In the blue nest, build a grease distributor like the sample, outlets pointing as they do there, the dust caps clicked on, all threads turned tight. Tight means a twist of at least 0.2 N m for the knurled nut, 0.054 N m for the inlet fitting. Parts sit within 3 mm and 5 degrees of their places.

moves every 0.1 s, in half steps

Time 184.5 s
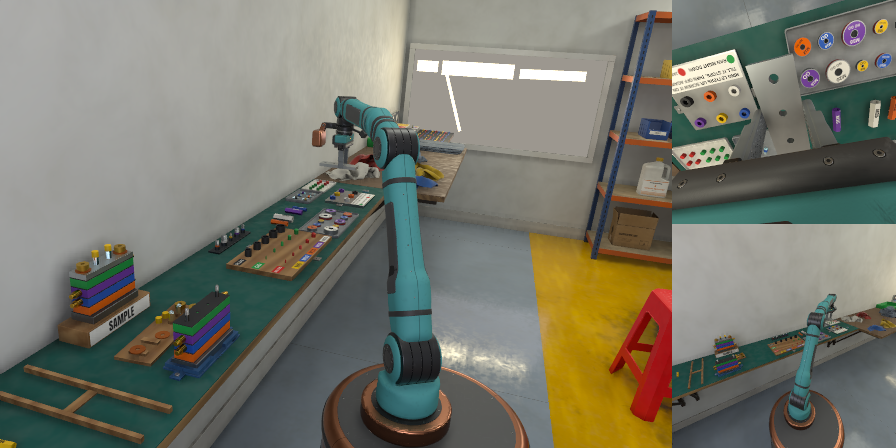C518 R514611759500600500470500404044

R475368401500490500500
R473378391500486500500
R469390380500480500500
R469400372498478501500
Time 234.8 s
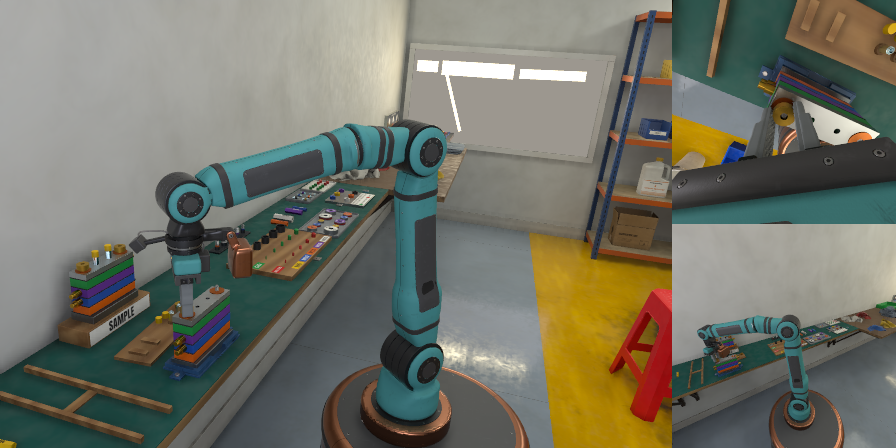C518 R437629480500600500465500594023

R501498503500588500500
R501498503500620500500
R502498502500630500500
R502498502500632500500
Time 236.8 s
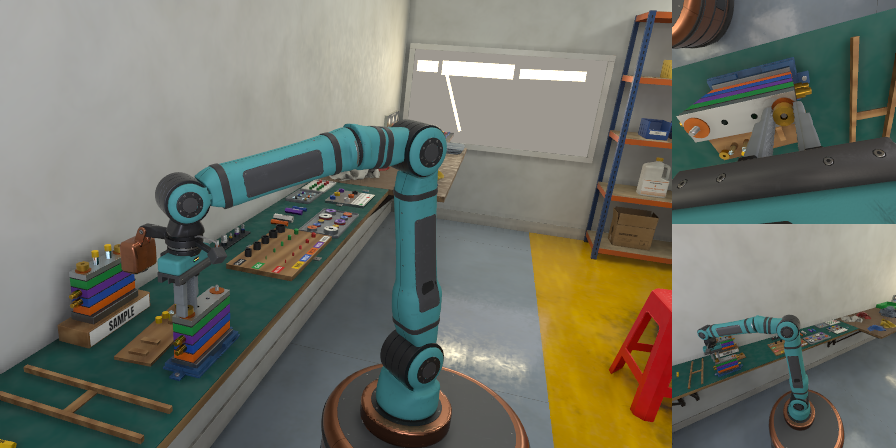C518 R437630480500600500461500408023

R501498502501632502500
R501498502500632500500
R501498502500632500500
R500498503500632500500
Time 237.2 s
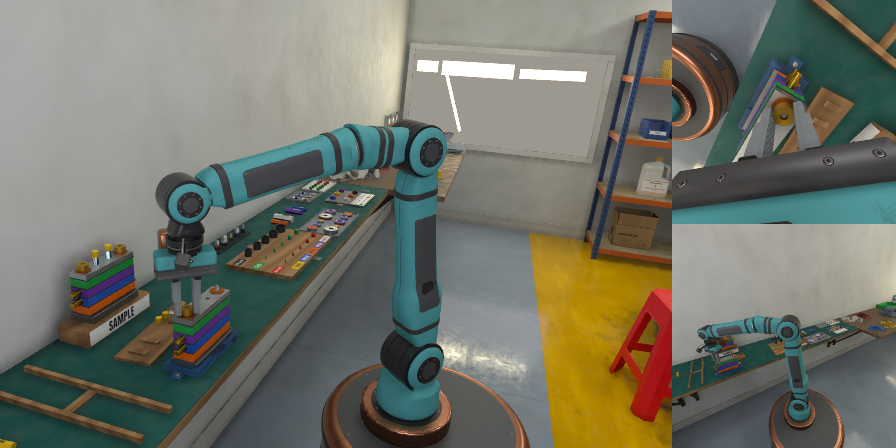C518 R437630480500600500407500464023

R501498503500632500500
R501498502500632500500
R500498502500632500500
R500498502500632500500
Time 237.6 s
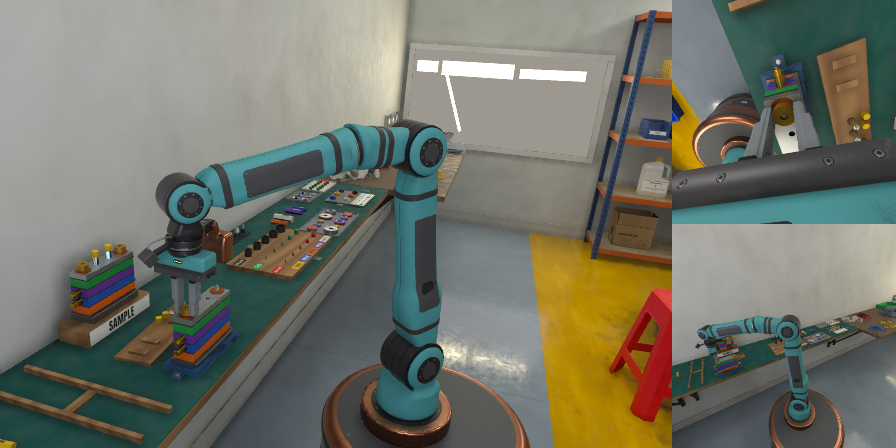C518 R437630480500600500406500533023

R501498502500604500500
R501498502500562500500
hold
hold
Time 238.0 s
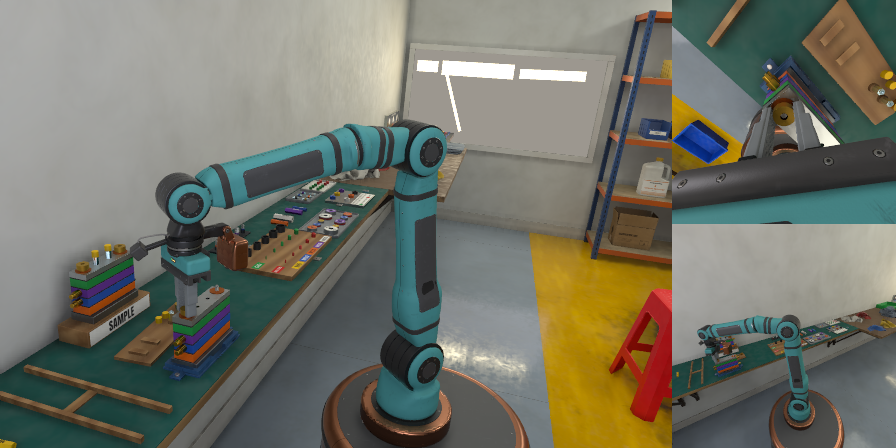C518 R437630480500600500431500572023

hold
R501498501500500500510
R501498501500500500509
hold
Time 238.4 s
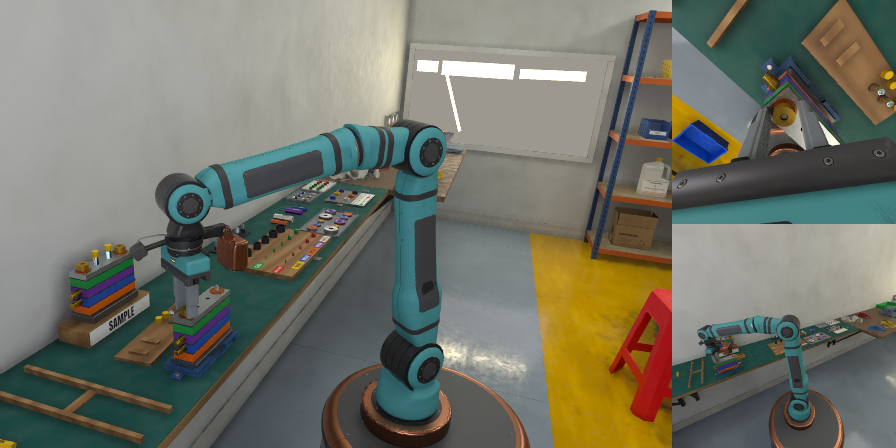C518 R437630480500600500431500573032

hold
hold
R503496503500472500500
R503496503500428500500
R501496501500390500500
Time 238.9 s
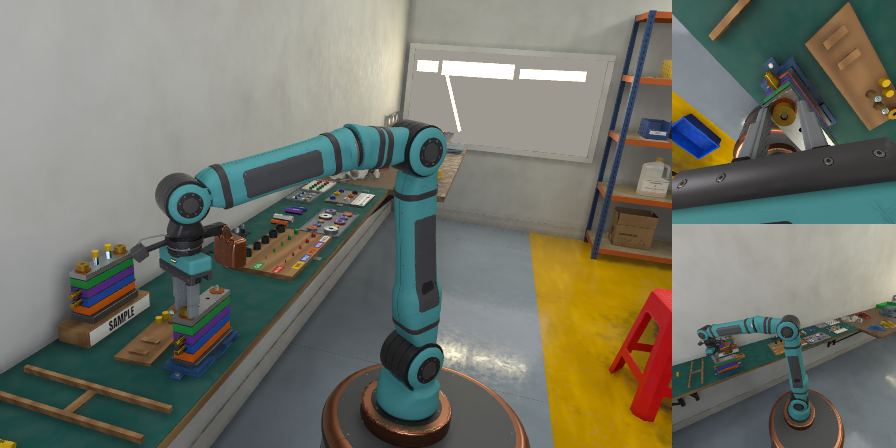C518 R437630480500600500425500567032

R501498502500372500500
R501498502500368500500
R502498501500368500500
R502496502500368500500
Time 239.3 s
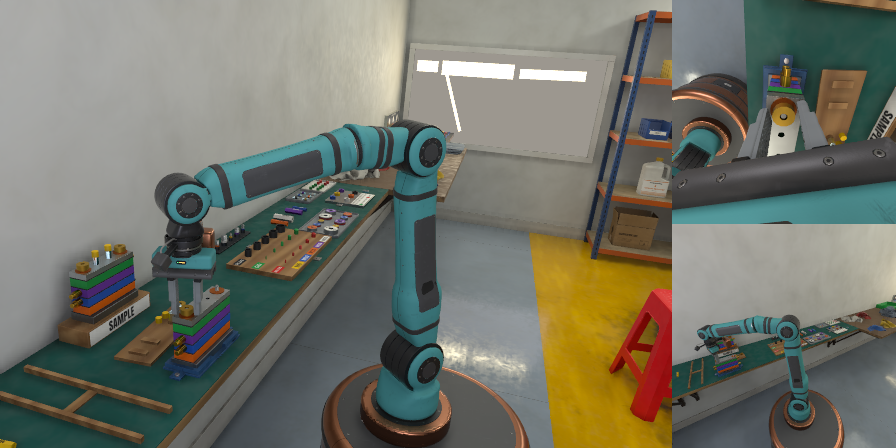C518 R437630480500600500401500487032

R502496502500368500500
R501498503499368502500
R501498503499368502500
R503498503499368501500
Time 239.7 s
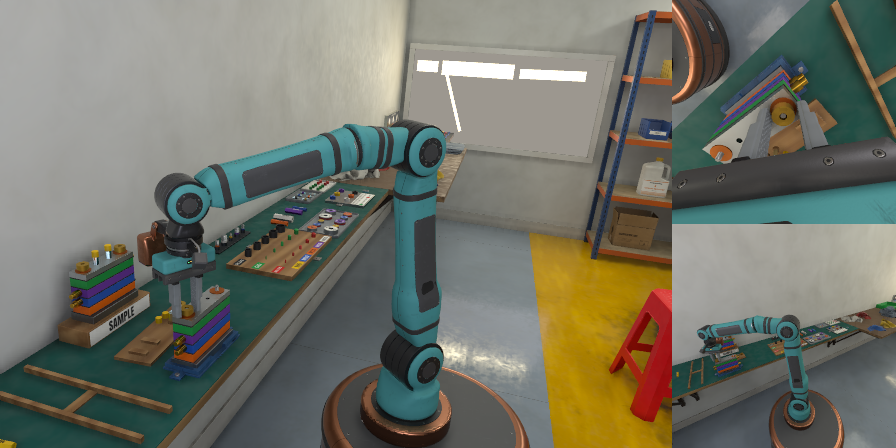C518 R437630480500600500440500420032

R502496503500368500500
R503496501500368500500
R500496502500368500500
R502498502500368500500
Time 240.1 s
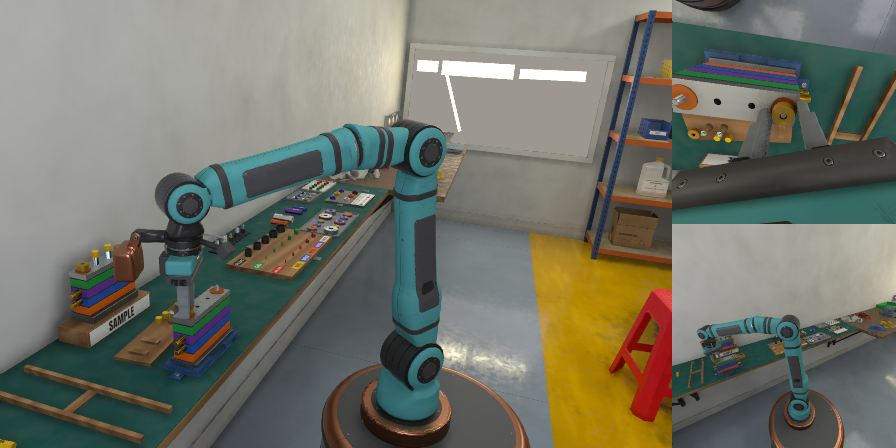C518 R437630480500600500516500401032

R502498502498368500500
R501498503498368499500
R501498503498368499500
R501498501500390500500
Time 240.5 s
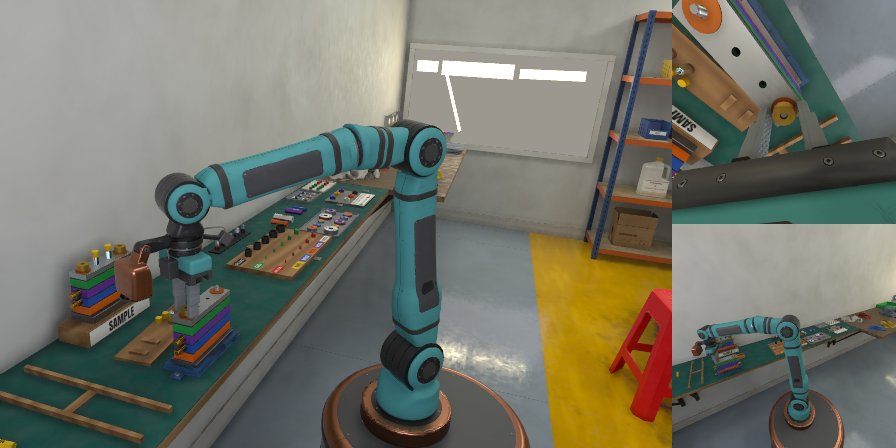C518 R437630480500600500582500443032

R501496502500428500468
R503496501500466500500
R501496504500488500500
hold
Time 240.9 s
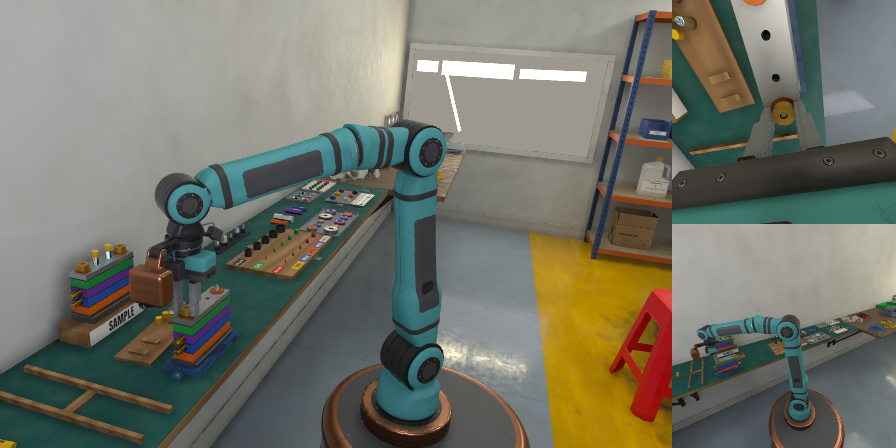C518 R437630480500600500596500473025

hold
R501498504500528500500
R503498503500568500500
R503498501500606500500
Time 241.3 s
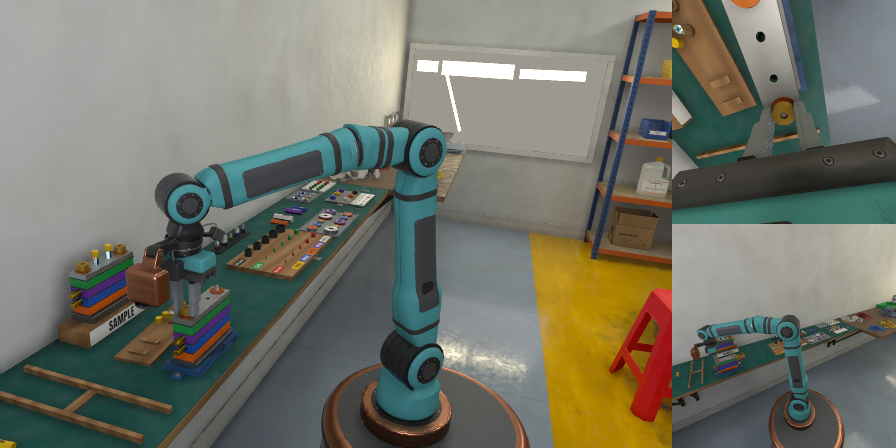C518 R437630480500600500592500460025

R502498504498624501500
R502498503498628501500
R503498503500628500500
R503498502500626500500
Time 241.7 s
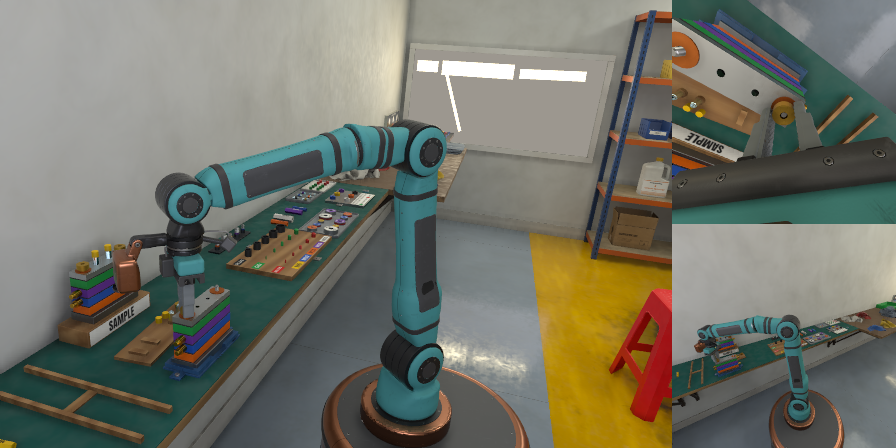C518 R436630480500600500540500408025

R504498502500628500500
R503498503500626500500
R502498502500628500500
R502498502500628500500
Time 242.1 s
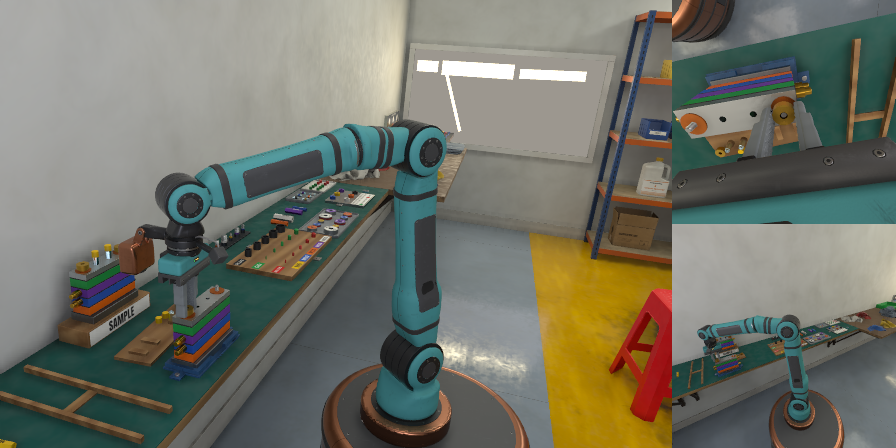C518 R436630480500600500465500406025

R503498501500628500500
R503498501500628500500
R501498501500628500500
R502498501500626500500
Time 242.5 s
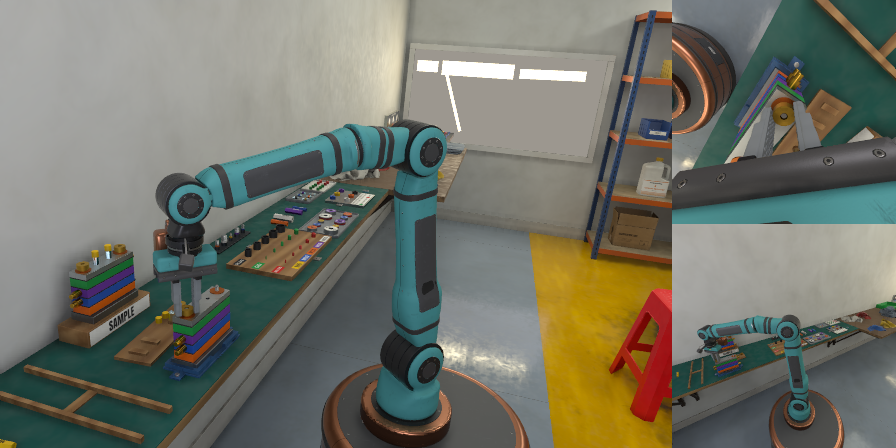C518 R437630480500600500414500449024

R502498501500626500500
R501498502500628500500
R502498502500628500500
R502498502498602500500
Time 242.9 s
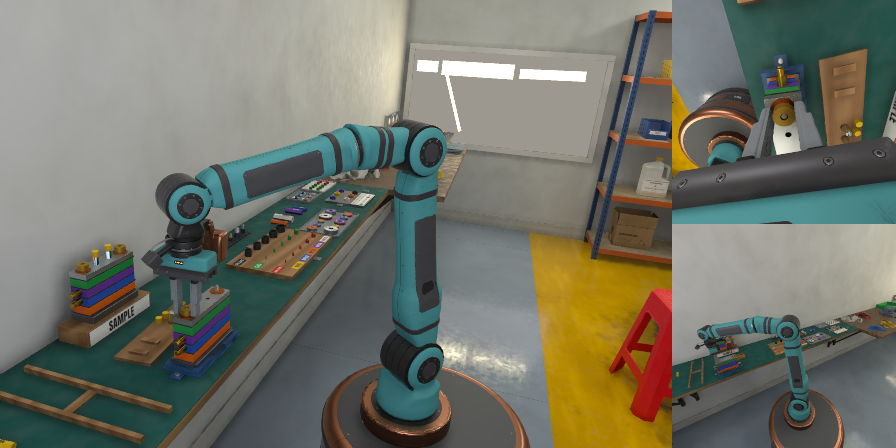C518 R437630480499600500402499522026

R501498502500560500500
R501498502499524498500
hold
hold
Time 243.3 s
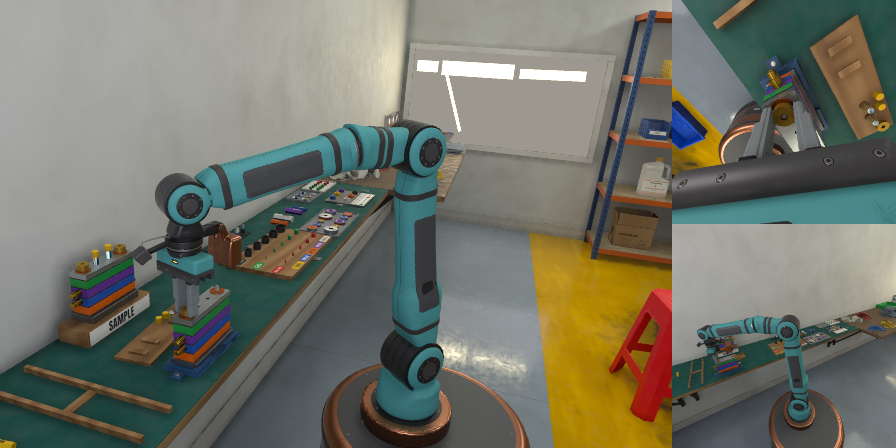C518 R437630480500600500417500555024

R501496502500504500500
R501496502500524500500
R501496502500544500500
R502498503498544501500
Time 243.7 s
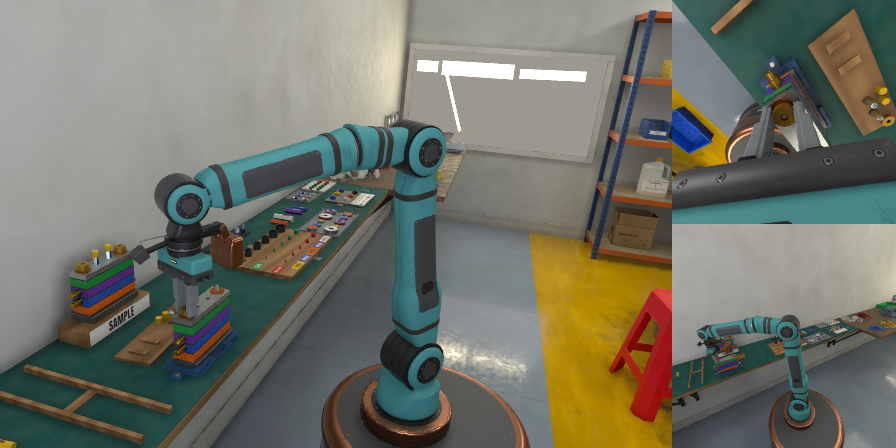C518 R437630480500600500423500564024

hold
hold
hold
hold
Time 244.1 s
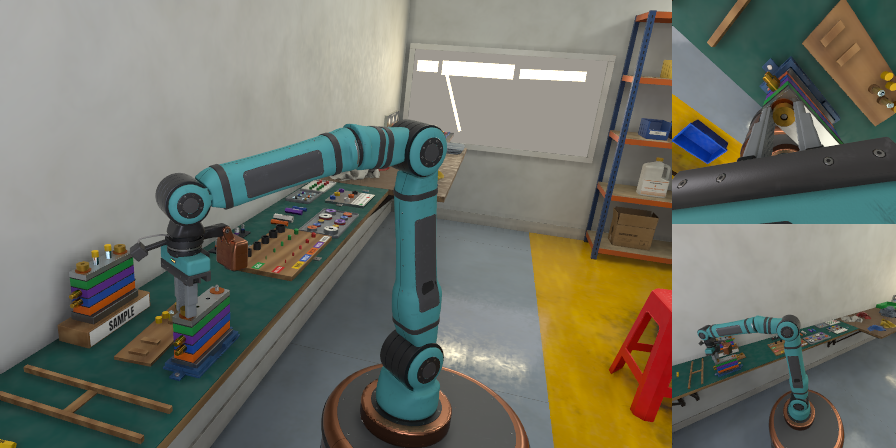C518 R437630480499600500430500572024

R503498503501502499510
hold
hold
R501496501
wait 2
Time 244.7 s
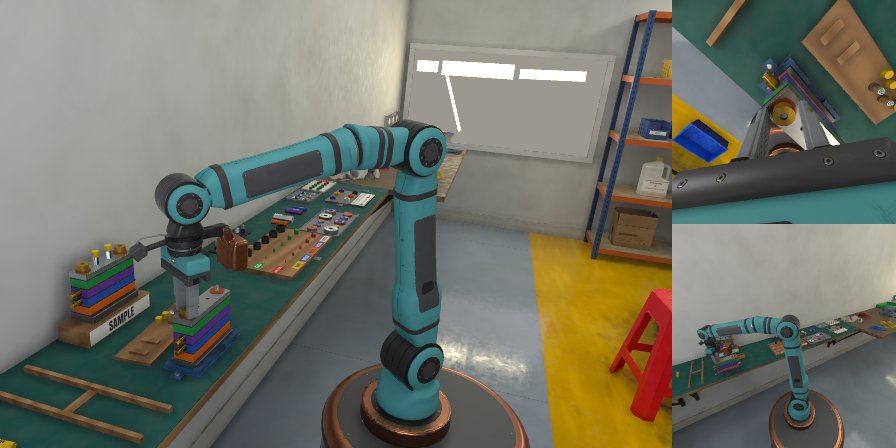C518 R437630480500600500431500572034

hold
R501478501499496501500
R500456503499488501500
R499420510499460501500
R497398520500430500500
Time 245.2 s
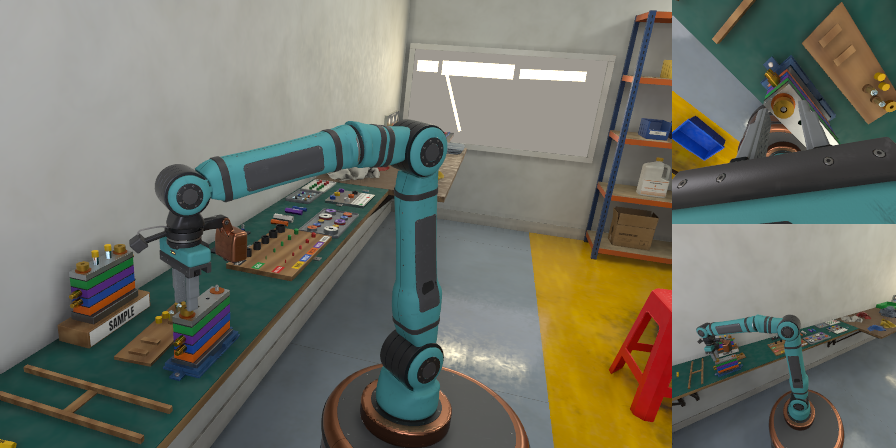C518 R437626480500600500428500570034

R491392538500404500500
R483404556500394500500
R476428574500390500500
R471450584500388500500
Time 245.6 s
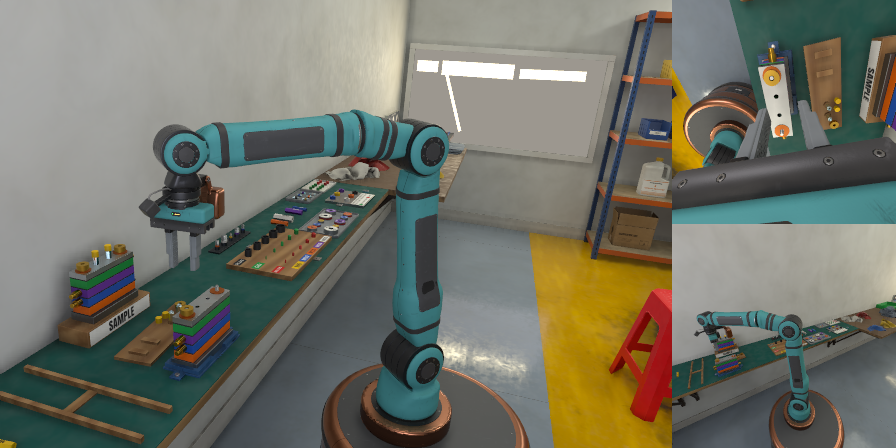C518 R434607488500600500401500512034

R471472588500388502500
R470488589500388502500
R472502588502388502500
R472512586502388501500
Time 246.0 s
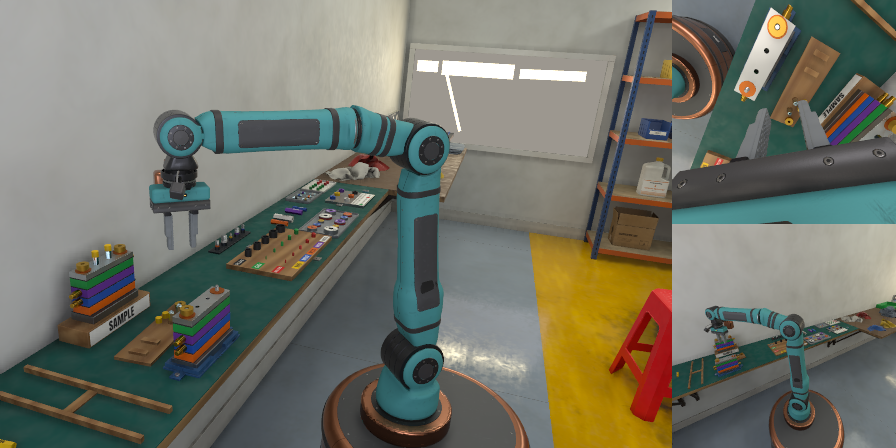C518 R428604503500600499415500447034

R473520582502388501500
R473528578500388500500
R474536577500388500500
R477544574501388502500
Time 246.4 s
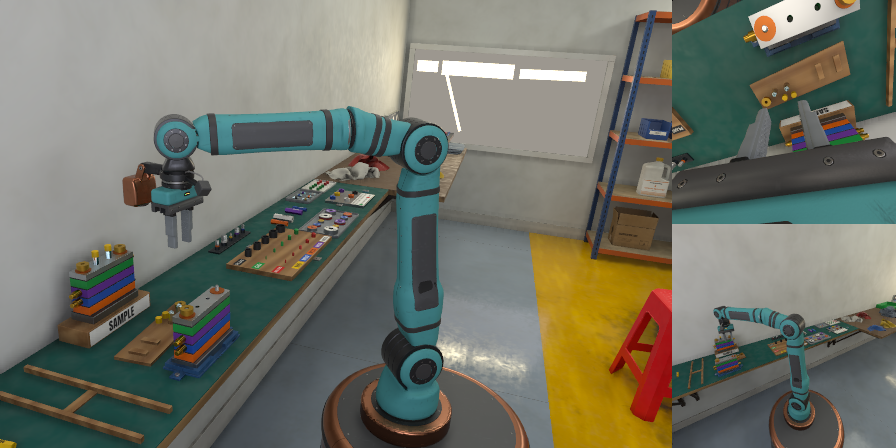C518 R423609517500600500467500406034

R477552569501388502500
R478558566500388502500
R480568560500388500500
R482578554500388500500
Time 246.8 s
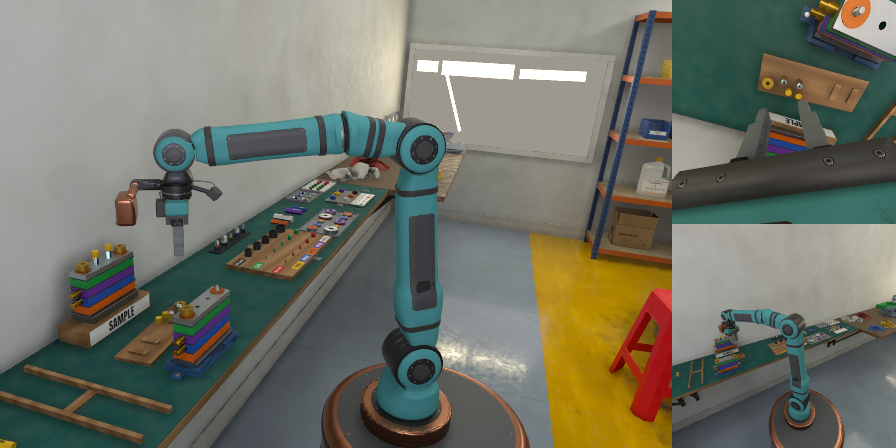C518 R419619529500600500534500406034

R486590544500388500500
R489600535499392502500
R492602525499402502500
R498596515500416500500
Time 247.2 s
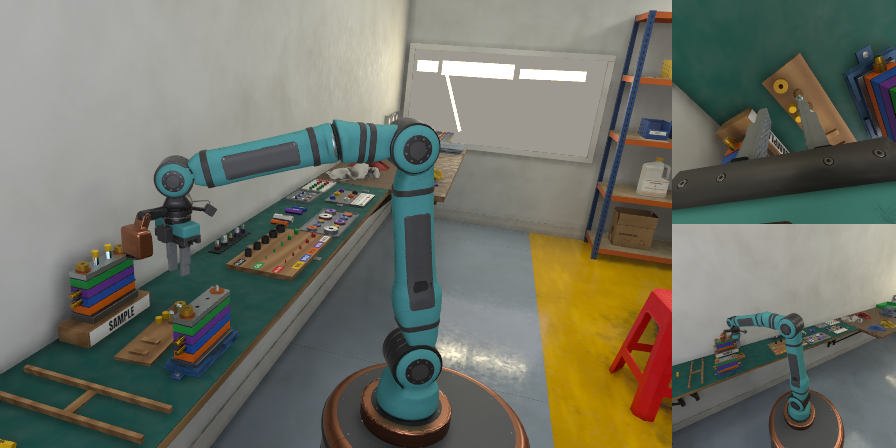C518 R417634535500600500580500440034

R500578507500442500500
R502556504500468500500
R503530501
hold
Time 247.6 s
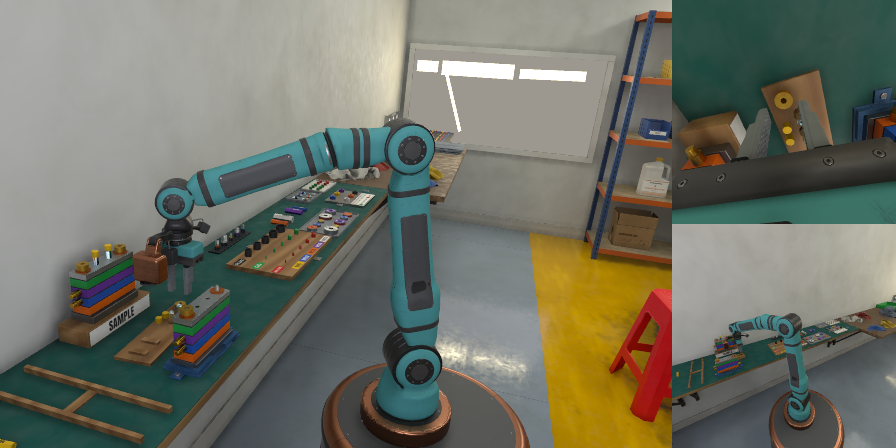C518 R416648537500600500596500470034

hold
hold
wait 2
R501510502
R501522502
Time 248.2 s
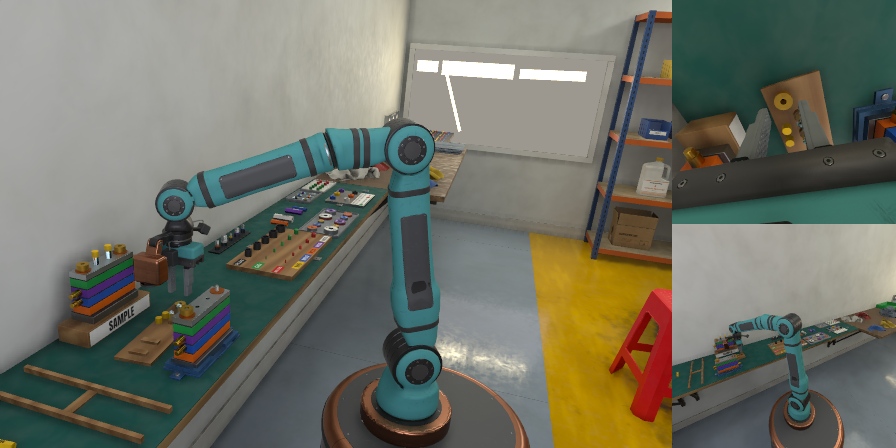C518 R416649537500600500595500470034

R501536502
R500540500
R500536500
R502528499
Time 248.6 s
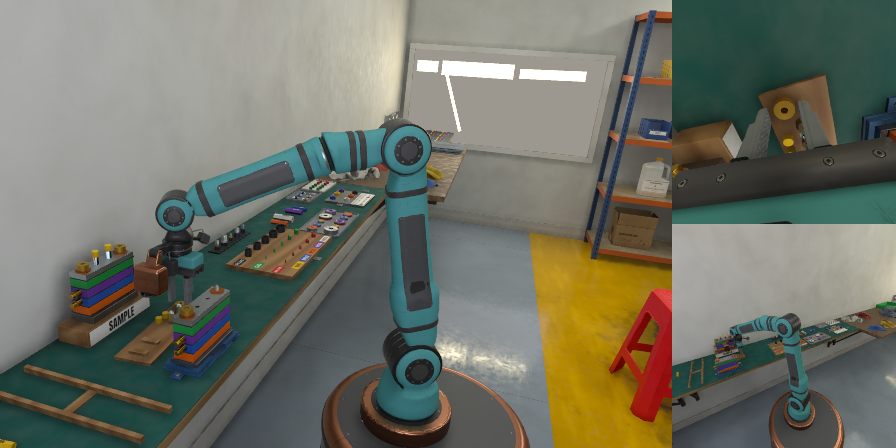C518 R416655537500600500595500470034

R503516501
hold
hold
R502498499500500500466
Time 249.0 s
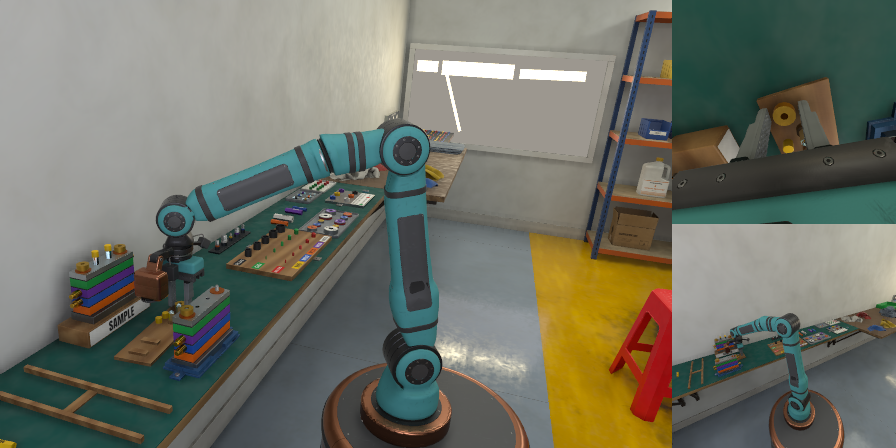C518 R416658537500600500595500470034

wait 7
R502498499
hold
hold
R502478499501494502500
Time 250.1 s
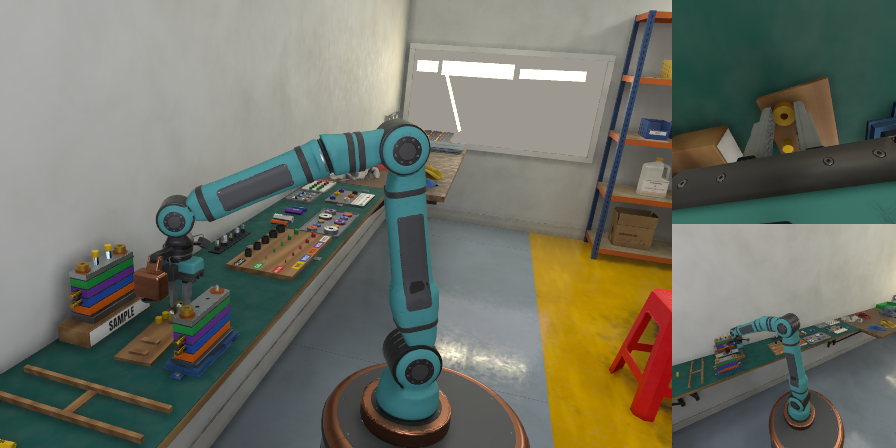C518 R416658537500600500595500470025

R503454497501484502500
R512418490500456500500
R522398482500424500500
R534392468500400500500
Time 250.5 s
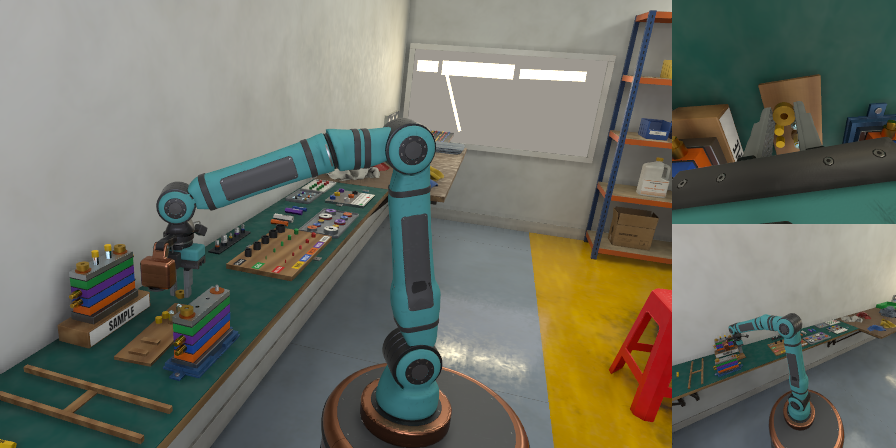C518 R417647535500600500600500492025

R543402461500388500500
R548416454500386500500
R552426452501384498500
R555432448501384498500
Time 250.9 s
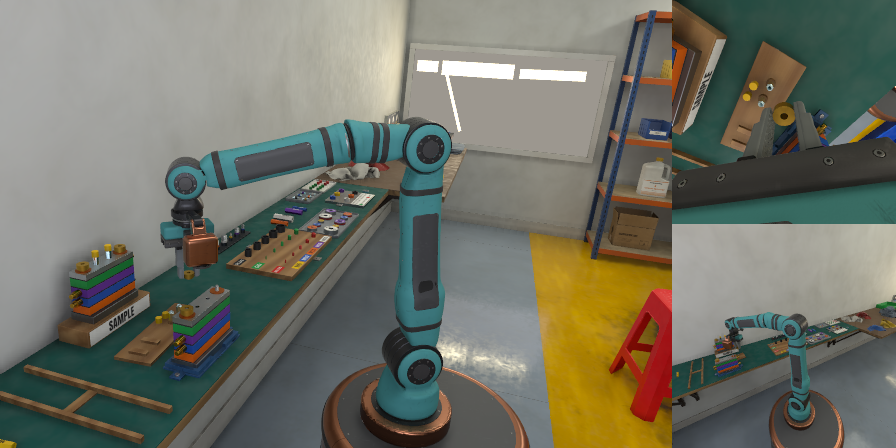C518 R425631528499600500582501557025

R558434445501382498500
R561438442500384500500
R566440437500386500500
R568446436500396500500
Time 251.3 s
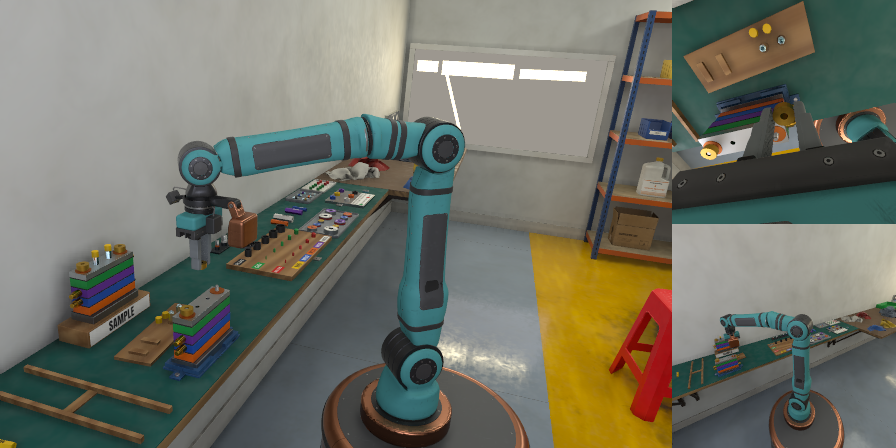C518 R436621517499600500525500597025

R565456440499408498500
R550480453500434498500
R533504469500458498500
R517512484500480500500
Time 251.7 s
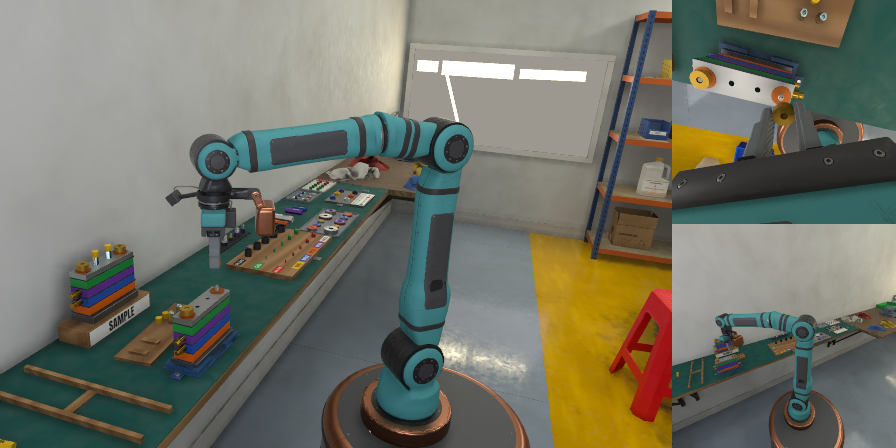C518 R445616508500600500480500598025

hold
hold
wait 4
R503498503
hold
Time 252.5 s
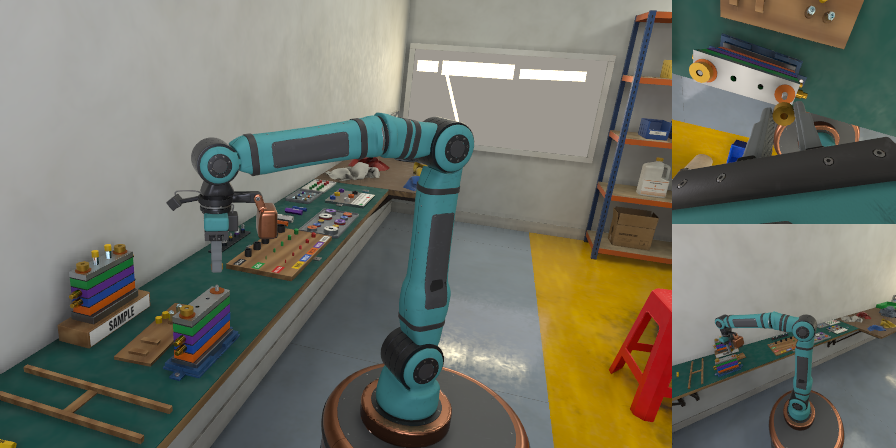C518 R445617508500600500477500597025

hold
hold
R500516502
R500536502
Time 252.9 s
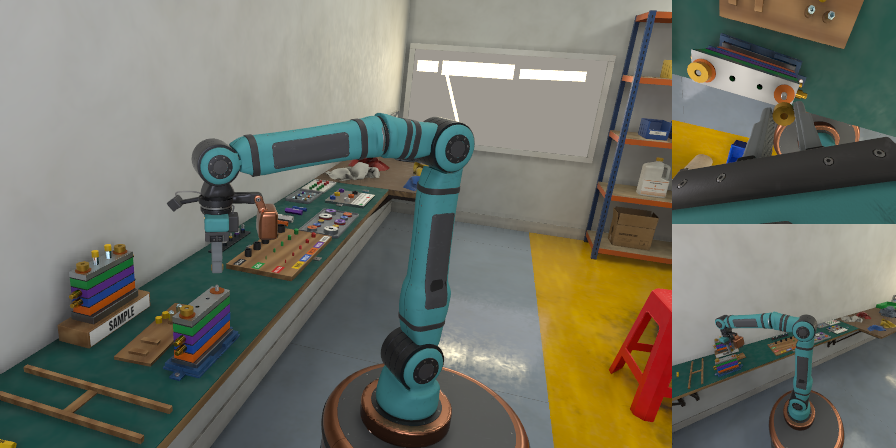C518 R446618508500600500477500597025

R500546502
R500540502
R501528502
R502520500
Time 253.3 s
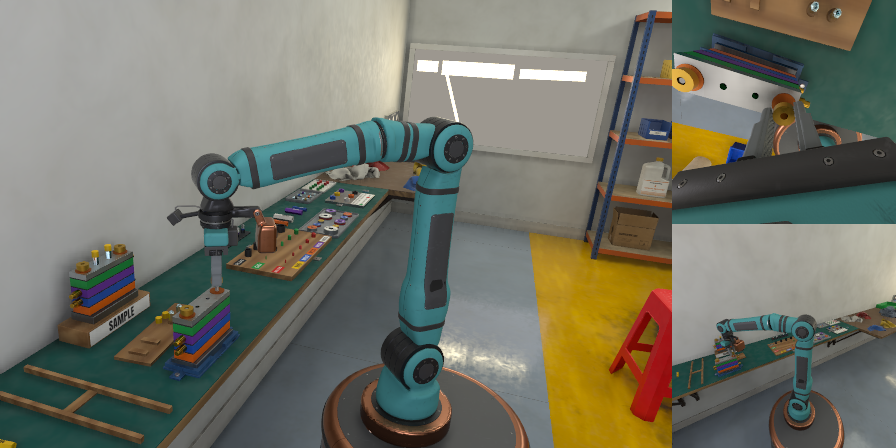C518 R445626508500600500477500597025

R502516500
R502514500
hold
R502502500
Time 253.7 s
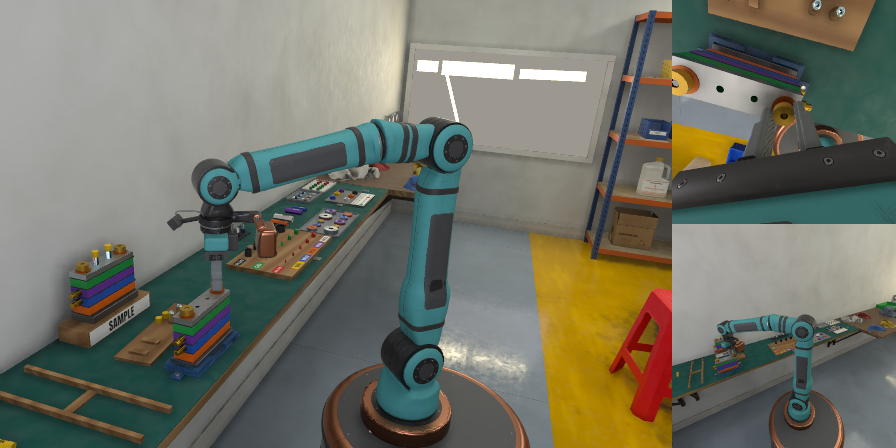C518 R445628508500600500477500597025

hold
hold
R501502502500544500500
R501502502500588500500
R502502502500624500500
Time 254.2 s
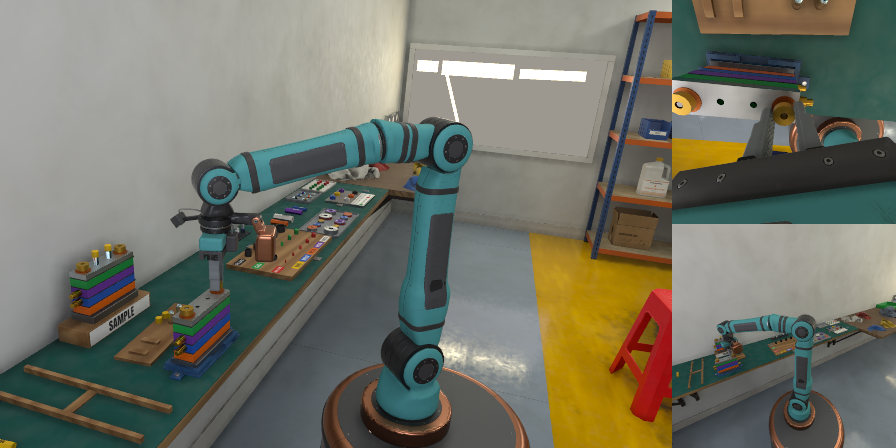C518 R445628508500600500507500600025

R502502502498632500500
R502502502498634500500
R503502501500634500500
R501502502500634500500
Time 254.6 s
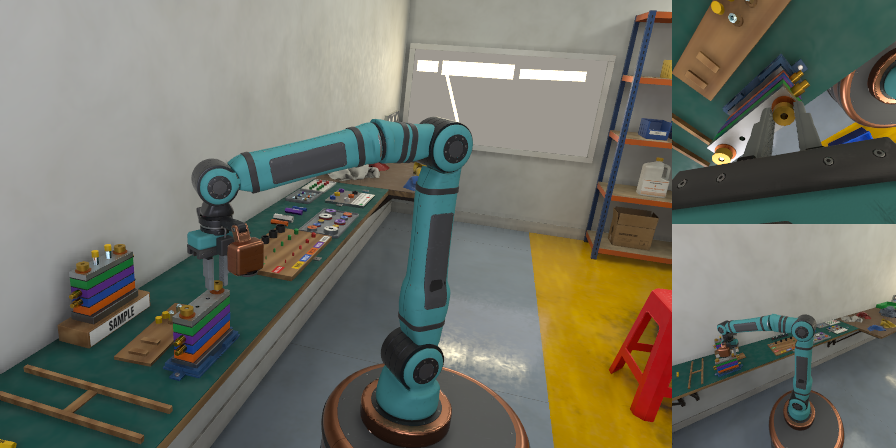C518 R445628508500600500577500564025

R501502501500634500500
R502502501500634500500
R502502501500634500500
R502502500500634500500
